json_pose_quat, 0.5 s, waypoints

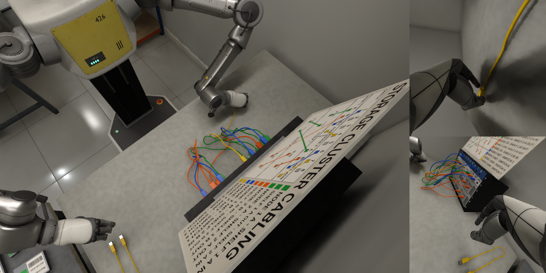R 621 -348 192, 13 21 -97, 66 71 25, 8, tips 16 34 134, 17 68 135, 7 47 80, -11 43 71. L 492 404 19, -39 59 -71, -83 -56 0, 14, tips 15 -29 134, 16 -72 136, 7 -47 80, -11 -44 71. Base. Camera 829 -98 941, -29 24 -93, 65 76 -1
{"right": {"position": [0.621, -0.348, 0.192], "rotation": [0.023, 0.362, 0.924, 0.125], "gripper": 0.008, "thumb": [0.016, 0.034, 0.134], "index": [0.017, 0.068, 0.135], "middle": [0.007, 0.047, 0.080], "ring": [-0.011, 0.043, 0.071]}, "left": {"position": [0.492, 0.404, 0.019], "rotation": [0.181, -0.816, 0.435, 0.335], "gripper": 0.014, "thumb": [0.015, -0.029, 0.134], "index": [0.016, -0.072, 0.136], "middle": [0.007, -0.047, 0.080], "ring": [-0.011, -0.044, 0.071]}, "base": [0.000, 0.000, 0.000]}

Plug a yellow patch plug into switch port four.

{"right": {"index": [0.017, 0.069, 0.136], "middle": [0.007, 0.048, 0.080], "ring": [-0.011, 0.044, 0.070]}, "left": {"position": [0.492, 0.404, 0.013], "rotation": [0.182, -0.816, 0.434, 0.336], "gripper": 0.008, "thumb": [0.016, -0.034, 0.134], "index": [0.017, -0.065, 0.136], "ring": [-0.010, -0.044, 0.071]}}
